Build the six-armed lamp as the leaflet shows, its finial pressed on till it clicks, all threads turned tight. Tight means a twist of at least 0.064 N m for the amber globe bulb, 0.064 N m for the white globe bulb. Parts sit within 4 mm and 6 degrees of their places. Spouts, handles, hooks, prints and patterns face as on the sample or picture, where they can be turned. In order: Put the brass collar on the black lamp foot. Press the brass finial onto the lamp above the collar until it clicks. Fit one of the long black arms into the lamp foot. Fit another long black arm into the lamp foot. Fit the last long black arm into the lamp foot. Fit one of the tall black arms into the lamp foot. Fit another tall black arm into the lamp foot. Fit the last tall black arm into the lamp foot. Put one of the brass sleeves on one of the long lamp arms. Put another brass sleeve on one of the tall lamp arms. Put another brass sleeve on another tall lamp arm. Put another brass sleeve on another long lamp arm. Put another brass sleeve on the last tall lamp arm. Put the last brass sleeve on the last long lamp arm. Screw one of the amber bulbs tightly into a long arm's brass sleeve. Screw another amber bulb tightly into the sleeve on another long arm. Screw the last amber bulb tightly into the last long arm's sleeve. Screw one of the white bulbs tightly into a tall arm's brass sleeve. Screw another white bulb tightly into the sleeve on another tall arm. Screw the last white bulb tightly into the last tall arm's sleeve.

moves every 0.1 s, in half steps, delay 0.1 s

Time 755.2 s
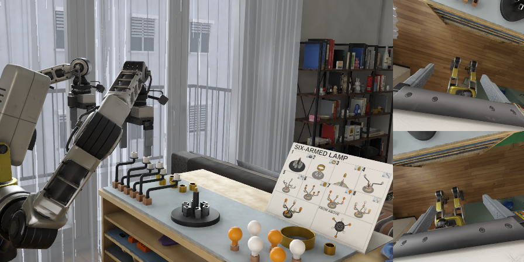C510 R459569543500600500566500425110e448545478 L404570615500600500567500425110e337541611

hold
R500496500 L500496500
R500488500e500488500 L500488500e500488500
R500476500e500474500 L500476500e500472500
R500464500e500462500 L500464500e500462500
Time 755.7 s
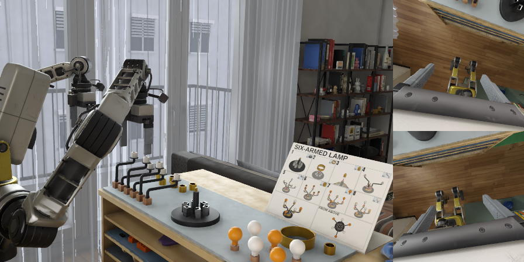C510 R459567543500600500566500425110e448544479 L404568615500600500567500425110e337540611

R500454500e498458502 L500454500e502460500
R500448500e497456504 L500448500e504458499
R500454500e500458502 L500454500e502458498
R500460500e500460500 L500460500e500460500
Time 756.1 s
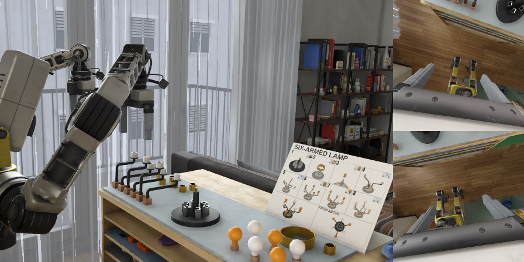C510 R459557543500600500566500425110e447535479 L404557615500600500567500425110e337531611

R500462500e500460500 L500462500e500460500
R500460500e500460500 L500460500e500460500
R500460500e500460500 L500460500e500460500
R500460500e500460500 L500460500e500460500
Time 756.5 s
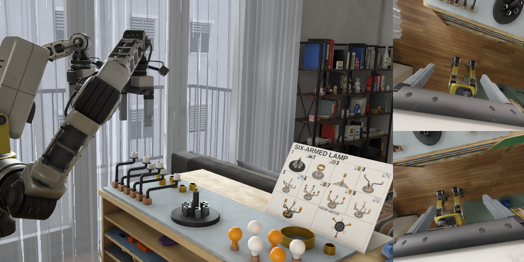C510 R459547543500600500566500425110e447524479 L404547615500600500567500425110e337520611

R500460500e500460500 L500460500e500460500
R500462500e500460500 L500462500e500460500
R500462500e500460500 L500462500e500460500
R500462500e500460498 L500462500e500460500
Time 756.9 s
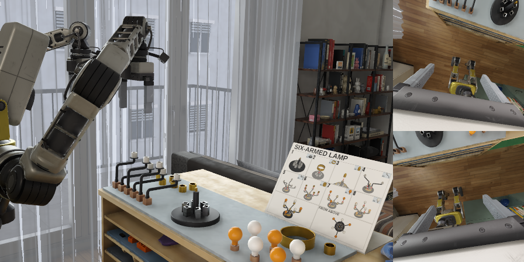C510 R459538543500600500566500425110e447515479 L404539615500600500567500425110e337511611

R500460500e500460500 L500460500e500460500
R500462500e502462498 L500462500e500460502
R500468500e503462496 L500470500e497460504
R500480500e503472494 L500482500e495470503
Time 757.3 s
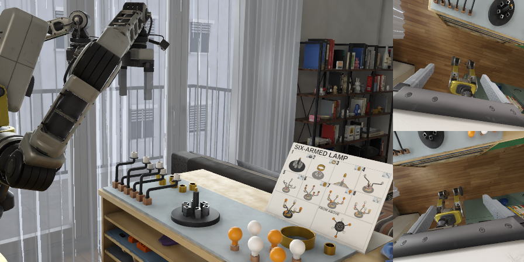C510 R459531543500600500566500425110e447508479 L404531615500600500566500425110e337504611

L500492500
hold
hold
hold
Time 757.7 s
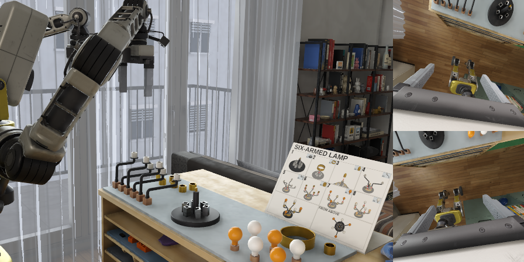C510 R459529543500600500566500425110e448505478 L404530615500600500567500425110e337501611

hold
B504500499
B513500498
B525500497
B537500495
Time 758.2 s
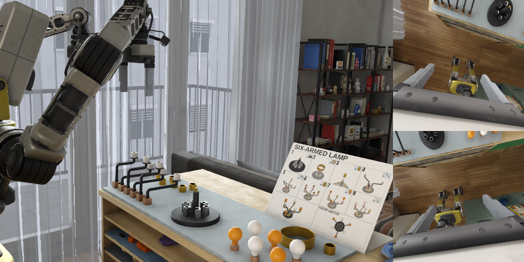C510 R460529544500600500566500425110e449505480 L406529616500600500566500425110e339501613

B547500493
B555499492
B560499491
B563500491
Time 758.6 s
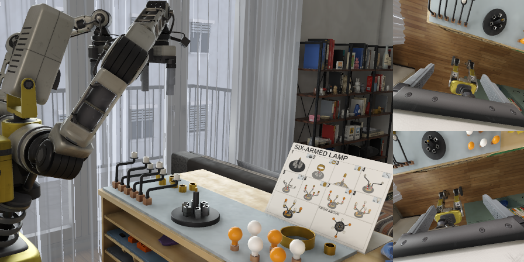C510 R475529555500600500565500424110e463505491 L423530628500600500565500424110e355501626

B562500491
B559499492
B554499492
B546500493
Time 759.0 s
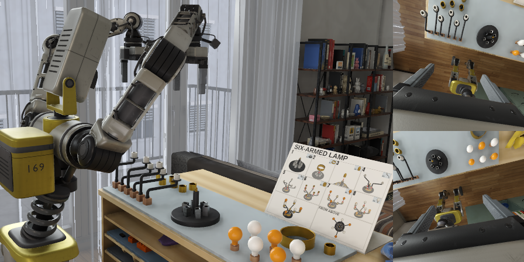C510 R500529572500600500562500422110e488505509 L449530647500600500563500422110e384501648

B536500495
B524500497
B512500498
hold
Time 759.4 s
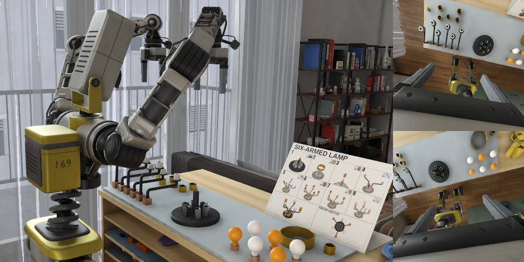C510 R511529579500600500561500421110e496505515 L462530655500600500561500421110e394501655

hold
hold
hold
hold
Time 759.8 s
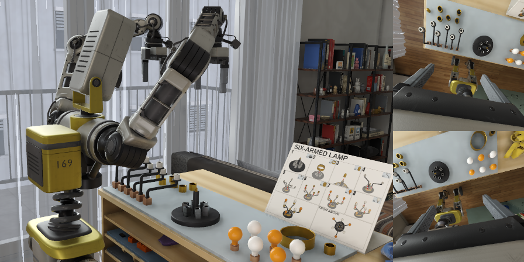C510 R511529579500600500561500421110e496505515 L462530654500600500561500421110e394501655

hold
hold
R509514497
R521530493
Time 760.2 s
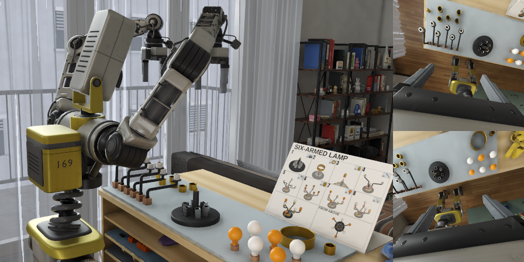C510 R512530578500600500561500421110e496505515 L462530655500600500561500421110e394501655

R536552489
R547570485
R555580482
R558584481
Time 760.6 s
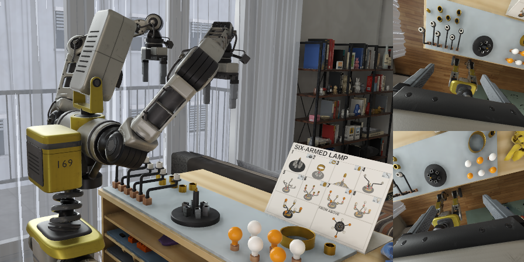C510 R520542576500600500561500421110e500509511 L462530655500600500561500421110e394501655

R557584483
R555584482
R555584482
R557582483
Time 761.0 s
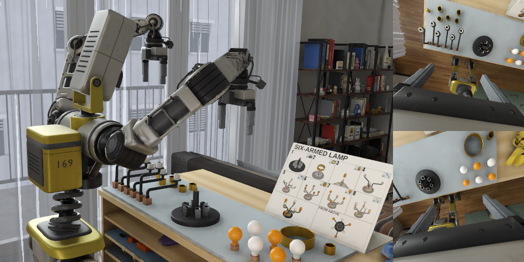C510 R534563571500600500561500421110e508520505 L462530655500600500561500421110e394501655

R555580482e526542488
R551576484
R538558488
R526536492
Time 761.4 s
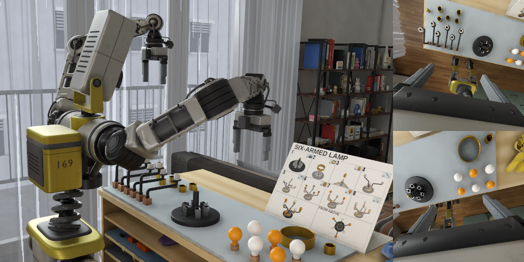C510 R544578568500600500561500421110e513526504 L462530655500600500561500421110e394501655

R513516496
hold
hold
hold
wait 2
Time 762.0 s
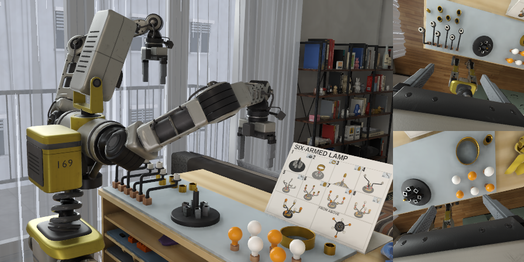C510 R547581567500600500561500421110e514528503 L462530655500600500561500421110e394501655

R500500498
R503498494500502500500
R506496487500504498500
R510492477500506498500
R513492470502506498500e489500478
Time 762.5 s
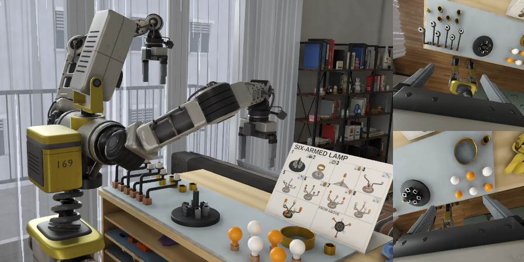C510 R548581565501600500559500420110e513529502 L462530655500600500561500421110e394501655

R513490466503508496500e486498476
R514490460503510496500e484502471
R516490452503512496500e483506467
R516490446503512496500e481508463
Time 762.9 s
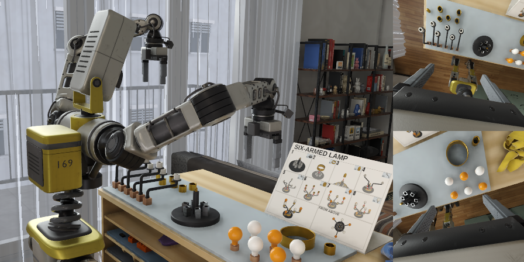C510 R551579557503600502554500416110e510529496 L462530655500600500561500421110e394501655

R515494444505512497500e480512460
R513498443504514499500e480518460
R511500441506514499500e480522460
R509504443506512499500e480528458
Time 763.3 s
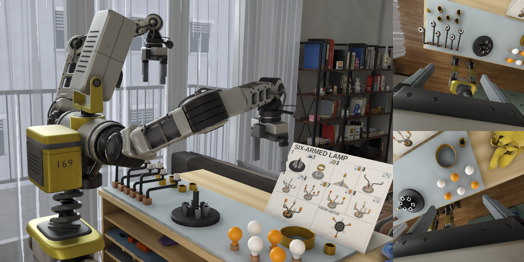C510 R554577544505600505545502411110e506532488 L462530655500600500561500421110e394501655

R504512446508510501500e482532461
R503518452508510503500e481536463
R500522458510510504500e487542468
R499528467509506505500e490548472
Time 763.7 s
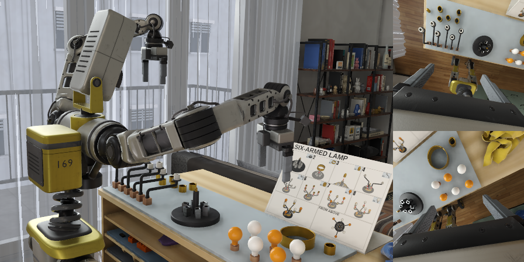C510 R555581532505599513536510407110e501542477 L462530655500600500561500421110e394501655

R497532477511502506500e495548479
R496534487511500506500e498550484
R496534499509498505500e505554491
R496536512509496505500e510554498
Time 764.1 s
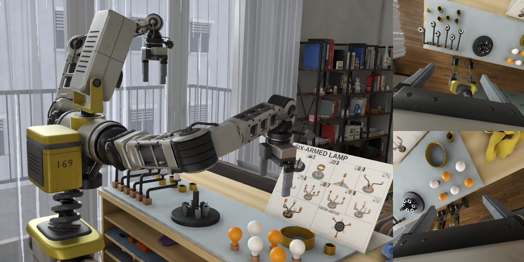C510 R554588529500598521536520409110e501554473 L462530654500600500561500421110e394501655

R495534521509492505500e516552502
R493530531507488505500
R494526540505486505500
R493522543503486505500e527538524 Le498500500
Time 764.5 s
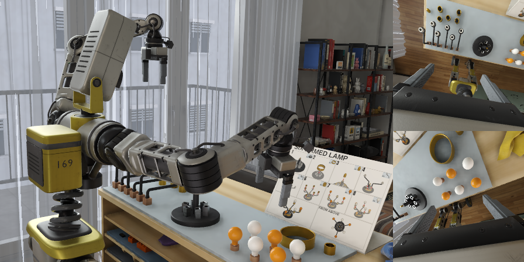C510 R553595536494596527542527413110e505566476 L462530654500600500561500421110e394501655

R496516542502486502500e527522524
R494510540498486502500e528520529
R492508537494488501500e526516528
R494504536492488499500e528504531
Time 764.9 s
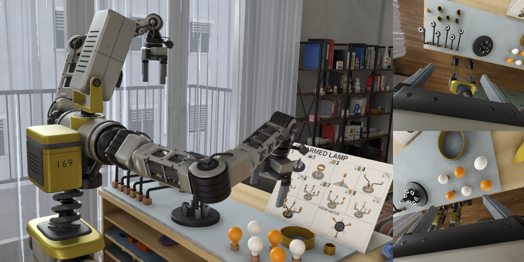C510 R552598544490596524550526417110e511570482 L462530655500600500561500421110e394500655

R495500534490488498500e526500530
R495494530488490496500e524498530
R496492528489490494500e522492528
R498490526489490494500e520490527
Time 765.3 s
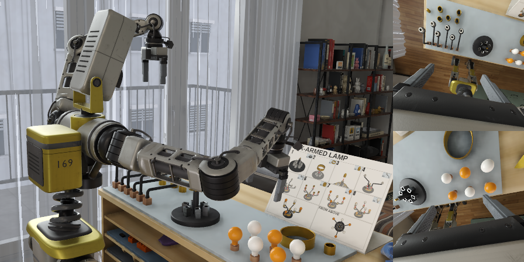C510 R551597550491598517557519420110e515570487 L462530655500600500561500421110e394501655

R499488522489490494500e518486525
R499488520491492495500e515486523
R500486516491492493500e515488523
R500486514491494493500e513488520
